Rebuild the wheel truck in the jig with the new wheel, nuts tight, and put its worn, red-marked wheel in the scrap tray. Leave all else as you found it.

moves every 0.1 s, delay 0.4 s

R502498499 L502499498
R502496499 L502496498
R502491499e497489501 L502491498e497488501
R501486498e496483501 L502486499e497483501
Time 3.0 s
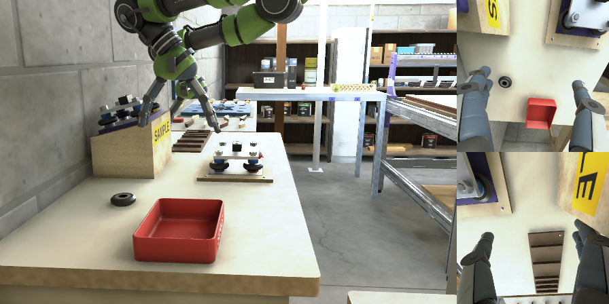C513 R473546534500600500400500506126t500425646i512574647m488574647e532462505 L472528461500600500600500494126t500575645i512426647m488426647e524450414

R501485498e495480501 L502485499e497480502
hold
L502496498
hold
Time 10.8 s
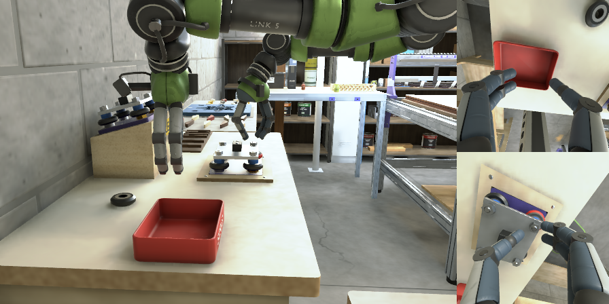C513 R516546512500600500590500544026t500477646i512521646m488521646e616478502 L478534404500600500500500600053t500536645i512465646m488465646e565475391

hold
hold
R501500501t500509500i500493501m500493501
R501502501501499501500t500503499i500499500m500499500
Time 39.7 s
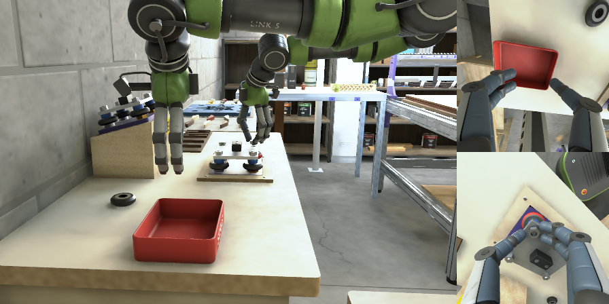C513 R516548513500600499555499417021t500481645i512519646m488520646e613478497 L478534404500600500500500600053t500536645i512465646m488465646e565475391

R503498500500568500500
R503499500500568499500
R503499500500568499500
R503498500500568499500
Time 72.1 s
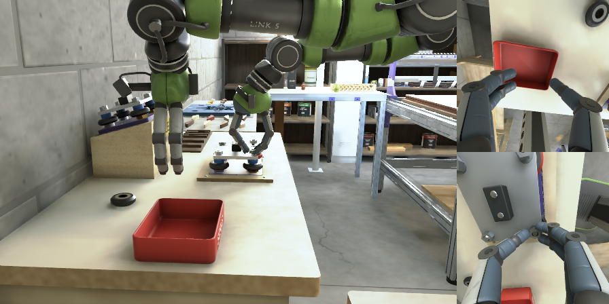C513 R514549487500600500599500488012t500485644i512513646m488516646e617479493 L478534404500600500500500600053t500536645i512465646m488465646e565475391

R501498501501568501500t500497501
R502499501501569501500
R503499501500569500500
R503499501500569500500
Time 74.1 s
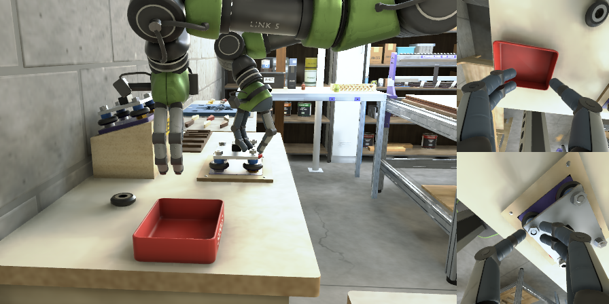C513 R515548486500600501426499568021t500480645i512519646m488518646e583461497 L478534404500600500500500600053t500536645i512465646m488465646e565475391

R501499500500566501500
R501499500499548501500
R501499500499526501500
hold
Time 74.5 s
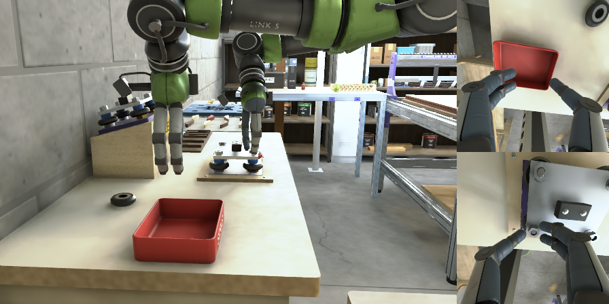C513 R514548486501600501497499600021t500480645i512519646m488518646e598471499 L478534404500600500500500600053t500536645i512465646m488465646e565475391

hold
hold
hold
R501502500t500504500i500496500m500496500
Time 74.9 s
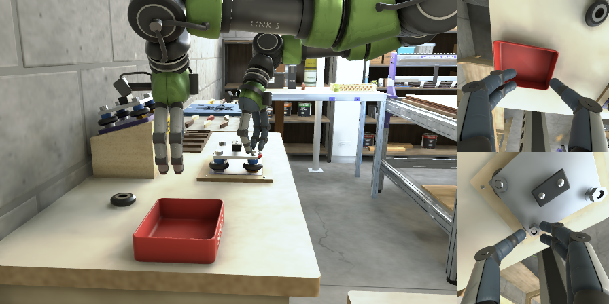C513 R514547486500600500555500583021t500480645i512519646m488518646e609476497 L478534404500600500500500600053t500536645i512465646m488465646e565475391

R501504500
R501504500t500505500i500496500
R501503500500499500500t500505500i500496500m500496500
R501501500500498500500t500504500i500496500m500501500
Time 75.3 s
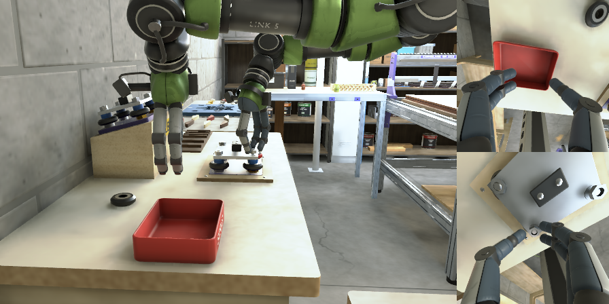C513 R514548486500600500556500583021t500480645i512519646m488518646e610476497 L478534404500600500500500600053t500536645i512465646m488465646e565475391

R501500501500493500500t500501500i500499500m500499500
R502499501500475500500t500504498i500497499m500496499
R503500501500455500500t500508496i500494497m500492497
R503499500500440500500t500507497i500495498m500494498
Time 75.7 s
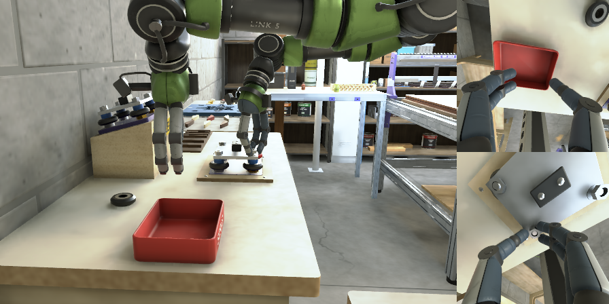C513 R514549486500600500556500583012t500485645i512515646m488515646e609476497 L478534404500600500500500600053t500536645i512465646m488465646e565475391

R503499500500434500500t500508496i500495498m500494498
R503499501500432500500t500510496i500495498m500493498
R503499501499431499500t500511495i500494497m500492497
R503498502500431499500t500512494i500493497m500490496
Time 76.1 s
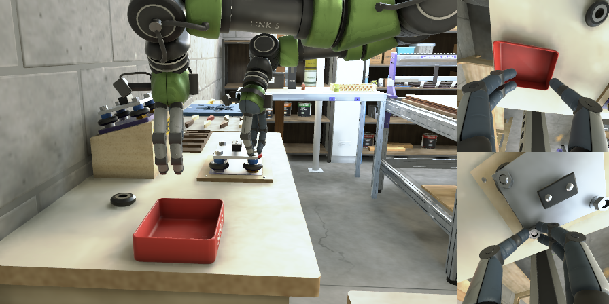C513 R514549486500600501535499594009t500487645i512512646m488514646e605474498 L478534404500600500500500600053t500536645i512465646m488465646e565475391

R502498502500432499500t500513494i500492497
R502498502500432499500
R502498502500432499500
R502498503501431500500
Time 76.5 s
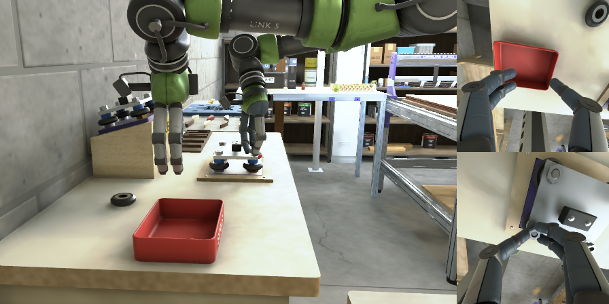C513 R515549486499600501459499591007t500488644i512511645m488513646e591466498 L478534404500600500500500600053t500536645i512465646m488465646e565475391

R502498503501431500500
R501498503501431500500
R501498503501431499500
R500498502501431500500
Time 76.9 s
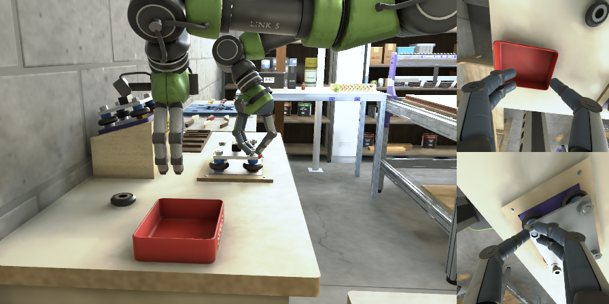C513 R515550486499600500406499535006t500488644i512511645m488512645e577454494 L478534404500600500500500600053t500536645i512465646m488465646e565475391

R500498502502431500500
R500498502501431501500
R500498501501431501500
R499499501501431501500
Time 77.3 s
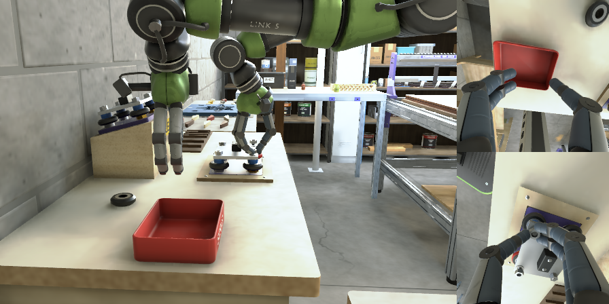C513 R515549487500600499410499457006t500488644i512511645m488512645e577454488 L478534404500600500500500600053t500536645i512465646m488465646e565475391

R499499501501431501500t500507497i500496498m500495498
R499499500501432501500t500509496i500495498m500494498
R500499500501432501500t500511495i500493497m500493497
R500499500501432501500t500512495i500491497m500491497
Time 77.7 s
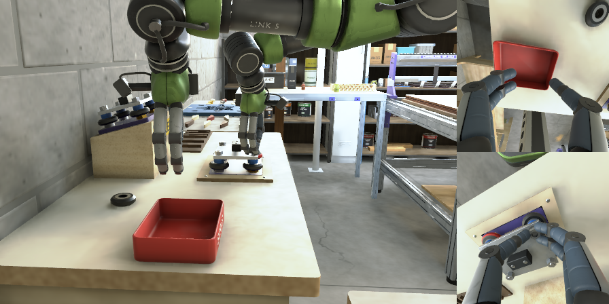C513 R515549487500600499468499405006t500488644i512511645m488512645e590465486 L478534404500600500500500600053t500536645i512465646m488465646e565475391

R500499499500432500500
R501499499500435501500t500512495
R501499499500438501500
R501499500500453502500
